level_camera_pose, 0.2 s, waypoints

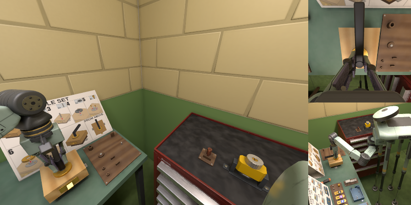R -352 361 251, 0 100 1, 65 -1 76, 18. Base. Camera 475, 0 42 91, 100 0 0
R412590313500600501565499576018 B500500500

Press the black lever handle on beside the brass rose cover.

R412592313500600500565499576000
